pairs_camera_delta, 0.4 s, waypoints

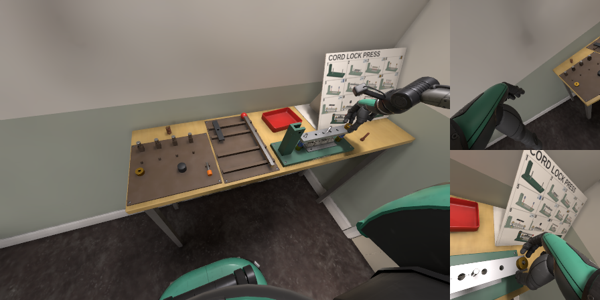R 467 -94 608, -5 62 78, 36 -72 60, 36, tips 14 21 124, 24 72 126, 6 72 125, -10 40 66, -21 39 60. L -425 -6 122, -4 64 77, 31 74 -60, 96, tips 15 12 123, 21 -106 124, 4 -106 125, -13 -107 122, -28 -104 102. Base. Head -18 42. Camera 480, 5 -64 -77

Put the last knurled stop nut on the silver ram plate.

R: position x=-32 y=-19 z=-36 rotation rx=+0.1 ry=-2.2 rz=-2.7 grip=+1 thumb thumb_x=+0 thumb_y=+0 thumb_z=+0 index index_x=+0 index_y=+0 index_z=+0 middle middle_x=+0 middle_y=-1 middle_z=+0 ring ring_x=+0 ring_y=+1 ring_z=-1 little little_x=+1 little_y=+0 little_z=+0 | L: position x=+0 y=+0 z=+0 | base forward=+0 left=+0 turn_left=+0.0
